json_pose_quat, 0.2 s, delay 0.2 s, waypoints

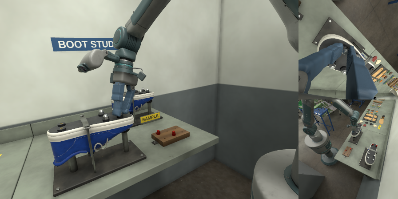R 536 185 189, -8 32 -95, -22 92 33, 15. Camera 88 420 353, 74 -63 -25, -66 -75 -7
{"arm": {"position": [0.536, 0.185, 0.189], "rotation": [0.021, 0.118, -0.979, -0.164], "gripper": 0.015}}

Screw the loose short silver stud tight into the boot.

{"arm": {"position": [0.541, 0.183, 0.190], "rotation": [-0.054, -0.326, -0.931, -0.155], "gripper": 0.009}}
